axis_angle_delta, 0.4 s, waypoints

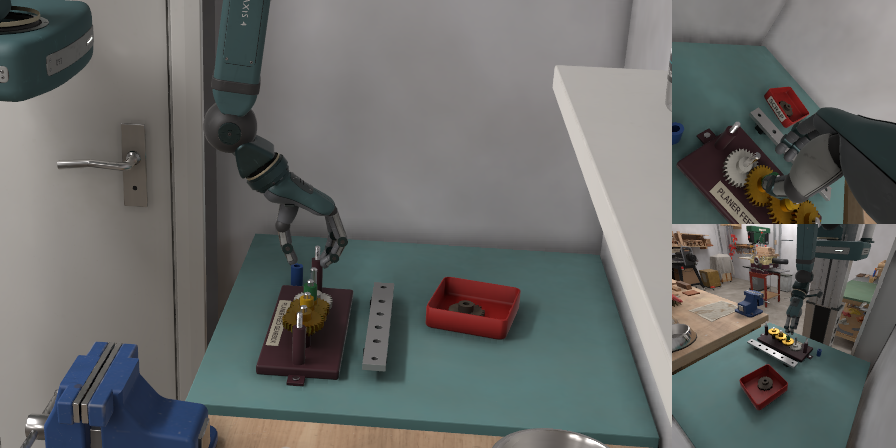R 483 77 108, 1 0 -100, 99 14 1, 32, tips 15 23 124, 21 70 125, 4 71 125. Camera 639 -1455 775, -7 93 -37, 100 9 3

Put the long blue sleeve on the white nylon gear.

position: -2.3 9.0 0.8; rotation: -0.02 0.02 1.00 12.4; gripper: 3.3; thumb: 0.0 -0.1 0.0; index: 0.0 0.1 0.0; middle: 0.0 0.0 0.0
